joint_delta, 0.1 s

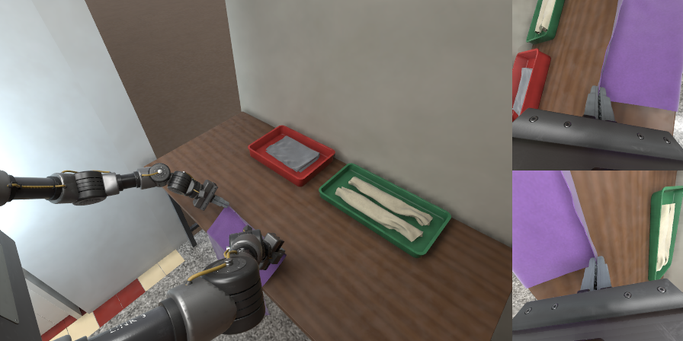R joints 72 12 -123 62 -27 -31 -130, 686 -156 899, 60 -1 -80, 80 0 60, 2. L joints 38 18 -39 53 -36 -15 150, 687 157 898, 54 -49 -68, -79 0 -62, 2. Torso joints 937. Base. Camera 348 -509 1755, 45 57 -68, 73 -68 -9

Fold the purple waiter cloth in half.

R499498500494501503498498 L503498499492500503498498 B502500500
